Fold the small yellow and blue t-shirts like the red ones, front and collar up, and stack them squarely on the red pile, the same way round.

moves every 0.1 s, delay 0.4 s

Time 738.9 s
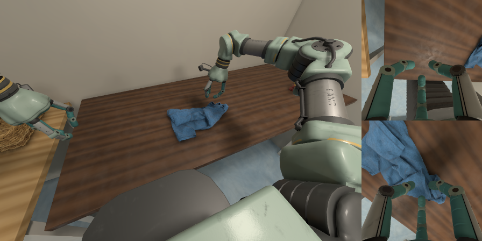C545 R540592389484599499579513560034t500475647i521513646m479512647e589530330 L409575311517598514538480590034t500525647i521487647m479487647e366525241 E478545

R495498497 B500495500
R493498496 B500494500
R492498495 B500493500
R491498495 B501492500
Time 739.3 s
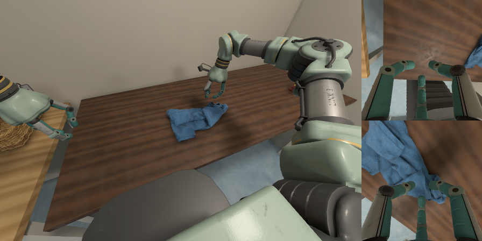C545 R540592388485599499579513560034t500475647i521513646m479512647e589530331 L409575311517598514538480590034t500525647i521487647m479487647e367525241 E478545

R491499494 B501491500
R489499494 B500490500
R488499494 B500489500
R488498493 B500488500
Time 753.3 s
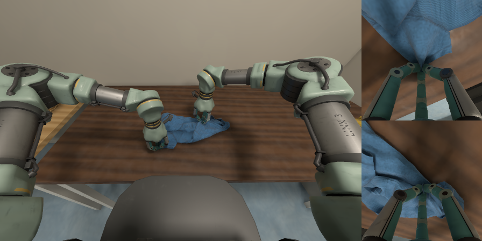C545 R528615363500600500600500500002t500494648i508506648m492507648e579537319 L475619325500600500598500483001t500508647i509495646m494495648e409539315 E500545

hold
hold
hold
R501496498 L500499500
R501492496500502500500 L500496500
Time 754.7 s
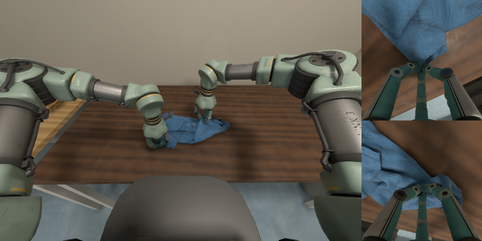C545 R529608360500600500600500493002t500494648i508506648m492507648e582531316 L476613325500600500598500483001t500508647i509495646m494495648e409534313 E500545

R501490495500502500500 L500491499
hold
R500497498
R500498499
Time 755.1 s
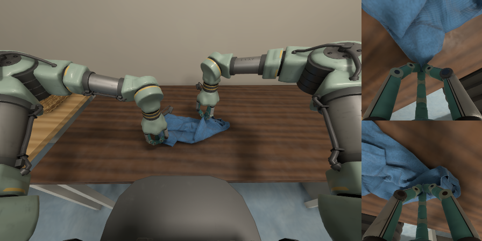C545 R530602357500600500599500487002t500494648i508506648m492507648e584527314 L475607325500600500598500483001t500508647i509495646m494495648e408531312 E500545

hold
hold
R500493494501501501500 L499490500501499499500
R501487488502503501500 L497481501502498499500
R502479480503504502500 L495468502503497498500
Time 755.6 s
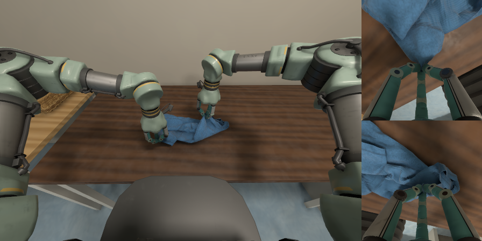C545 R530600357500600500599500486002t500494648i508506648m492507648e584527314 L475606325500600500598500483001t500508647i509495646m494495648e409530312 E500545

R503473474503506503500 L494460501503496497500
R503467471504506504500 L493452501504495496500
R503464470504507504500 L492448502504494496500e486472480
R503462470504507504500 L492445501505494496500
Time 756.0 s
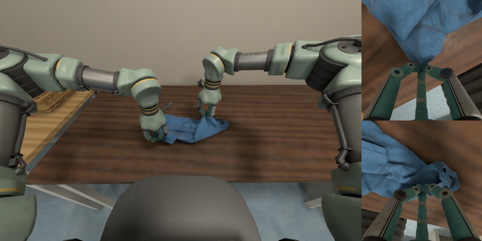C545 R530597354499600502599501484002t500494648i508506648m492507648e587524312 L475601325501600502599499485001t500508647i509495646m494495648e407528310 E500545

R503461470504508504500 L492444501505494496500
R504460472505508505500 L493444500505494496500
R504460473505507505500 L493444499505494496500
R504460475505507505500 L493444498505494496500
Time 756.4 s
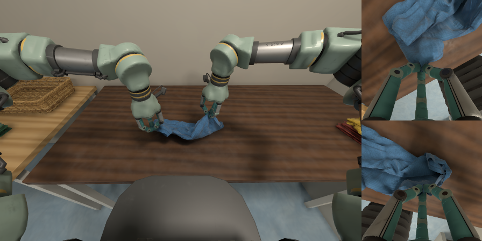C545 R531585344495600507597507476002t500494648i508506648m492507649e595518306 L472584327505600507599495491001t500508647i509495646m494495648e402518304 E500545

R504460477505508505500 L494444497506494496500
R504459479506508504500 L494444496507494496500
R505459481507508504500 L495445494508495496500m537523460
R505458481507508504500 L495445493508495496500
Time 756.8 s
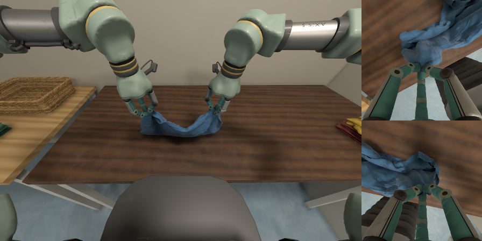C545 R532572335490599514594514468002t500494648i508506648m492507649e602512298 L470564327510599513600490498001t500508647i509495646m494496648e398510296 E500545

R506458482507508505500 L495445491508495496500
R505457483507509505500e510483476 L495445490508494496500
R506457483508509505500e508483475 L495444490508494496500
R505456483508508505500e507484476 L496445489509495496500
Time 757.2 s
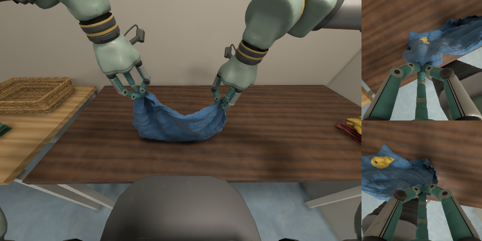C545 R533559330487597522590521462001t500494648i507506648m492507649e606508292 L468548326513597522599486502001t500508647i509495646m494495648e396504290 E500545

R504456483508508505500e506486477 L496445488509495496500
R504455484509506505500e505486477 L496445488509496496500
R504455484509504504500 L496445488510496496500
R504454484510503503500 L496446487510497497500
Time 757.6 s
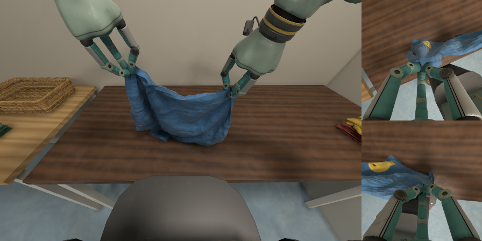C545 R535543324483593533583531454001t500494648i507506648m492507649e610501281 L466527324516593533598480508001t500508647i509495646m494496648e395495280 E500545

R504455485510503503500 L496447485511497497500
R503458486510503503500 L496452485510497497500
R503463488509503503500 L497458486509497497500
R502471491507502502500 L498468489507498497500
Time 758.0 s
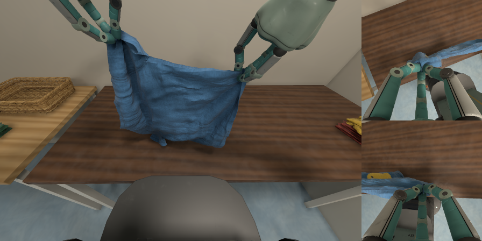C545 R537530320481589543579539453001t500494648i507507648m492507649e612497275 L465510321519589543596475510001t500508647i509495646m495496647e396490274 E500545

R501479494505502502500 L499477492506499498500
R500487497503501501500 L499487495
hold
hold
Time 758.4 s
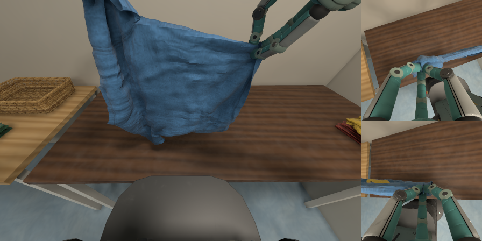C545 R538516316480582553576547455001t500494648i507507648m492507649e612493268 L464494317520582553595471510001t500508647i509495646m495496647e397484266 E500545

hold
hold
E500499
E500486
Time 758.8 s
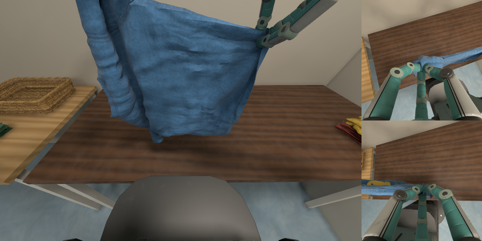C545 R538512315480580556575550456001t500494648i507507648m492507649e612492265 L464490315521580556595469509001t500508647i509495646m495496647e398483263 E500545

E500465
E500448
E500450
hold
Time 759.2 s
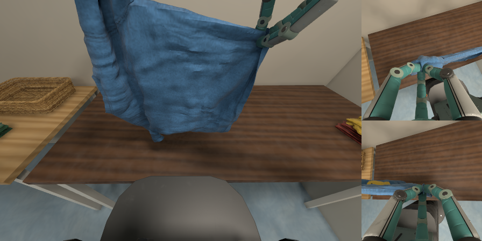C545 R538512315480580556575550456001t500494648i507507648m492507649e612492265 L464490315521580556595469509001t500508647i509495646m495496647e397483263 E500544

hold
hold
hold
hold
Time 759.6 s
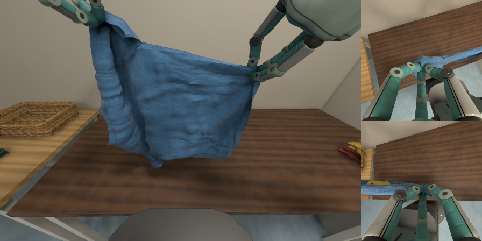C533 R538516313480580556575550456001t500494648i507507648m492507649e612496264 L464495314521580556595469509001t500508647i509495646m495496647e397487261 E500533

hold
hold
hold
hold
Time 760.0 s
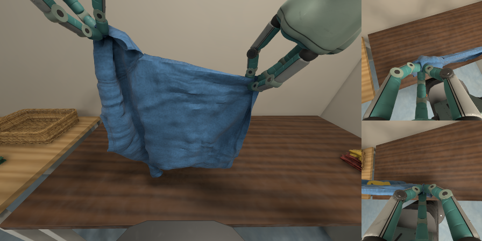C532 R538517313480580556575550456001t500494648i507507648m492507649e612497263 L464495314521580556595469509001t500508647i509495646m495496647e397488261 E500532

hold
hold
hold
hold
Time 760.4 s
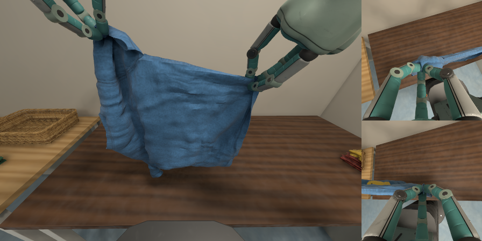C532 R538517313480580556575550456001t500494648i507507648m492507649e612497263 L464495314521580556595469509001t500508647i509495646m495496647e397488261 E500532

hold
hold
B498497500
B493489500
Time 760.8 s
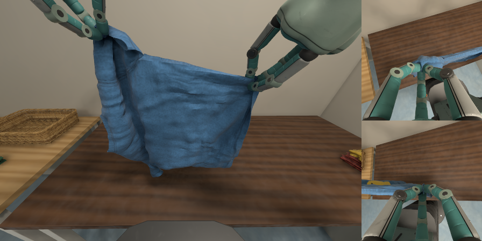C532 R538517313480580556575550456001t500494648i507507648m492507649e612497263 L464495314521580556595469509001t500508647i509495646m495496647e397488261 E500532

B484477499
B476466499
B470457498
B467453498
B467452498
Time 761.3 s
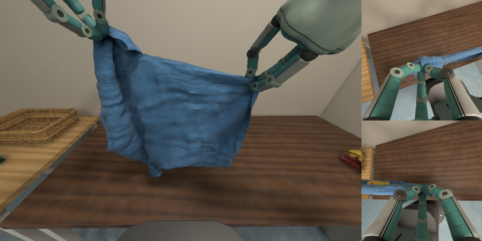C533 R538517313480581556575549456001t500494648i507507648m492507649e616496261 L464496313521580556594468509001t500508647i509495646m495496647e401488259 E500532

B470456499
R495500503 B475464499
B482474499
B490486500
